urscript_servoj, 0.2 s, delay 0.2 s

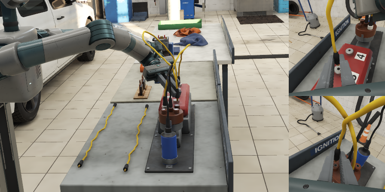R joints 105 -1 -122 80 -116 102 131, 761 -103 229, 54 -70 -47, -79 -61 0, 14. L joints 85 51 -94 97 -72 23 -26, 746 140 201, 48 -74 -48, -84 -55 0, 14. Torso joints 666. Base. Camera 867 -1827 766, -13 95 -30, 99 12 -6
servoj([1.8385, -0.0189, -2.1267, 1.3926, -2.0232, 1.7795, 2.2782]) # right
rq_move(226) # right
servoj([1.4897, 0.8843, -1.6478, 1.7003, -1.2522, 0.3965, -0.4480]) # left
rq_move(227) # left
set_torso([0.666])
set_base([0.000, 0.000, 0.0000])

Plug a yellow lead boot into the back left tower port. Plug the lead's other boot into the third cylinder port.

servoj([1.8177, -0.0213, -2.1366, 1.4032, -2.0380, 1.7808, 2.3089]) # right
rq_move(254) # right
servoj([1.4350, 0.8861, -1.6195, 1.6887, -1.2257, 0.3742, -0.5082]) # left
rq_move(255) # left
set_base([0.000, 0.000, 0.0001])
